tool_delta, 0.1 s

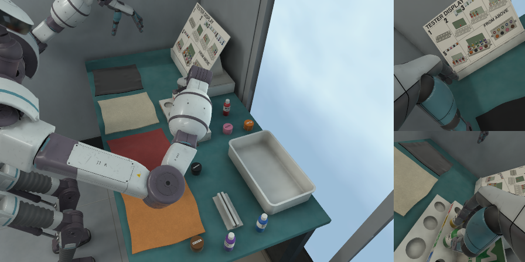R -15 850 1047, 6 99 10, -35 -8 93, 28, tips 21 34 153, 30 83 155, 6 83 154. L -338 729 1467, 0 100 0, -93 0 -37, 119, tips 21 13 152, 30 -130 154, 6 -130 154. Base. Camera 968, 3 70 71, 100 -4 0

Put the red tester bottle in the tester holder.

R501500494500500500503t500497500i500502500m500503500 L500500500 B500500500
